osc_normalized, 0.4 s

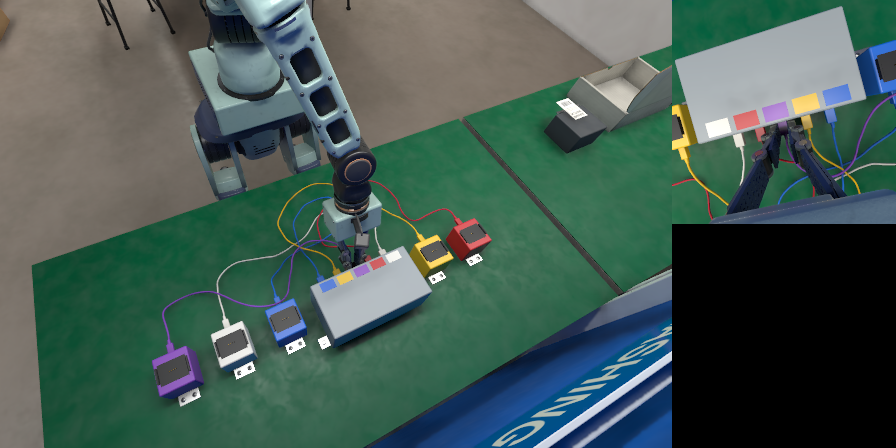R 467 48 62, 23 -1 -97, -2 -100 0, 14. Base. Camera 720 -159 764, -43 26 -86, 45 89 5

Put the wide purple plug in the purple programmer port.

[-0.001, -0.002, -0.001, -0.001, -0.001, 0.006, 0.62, -0.002, 0.000, 0.000]
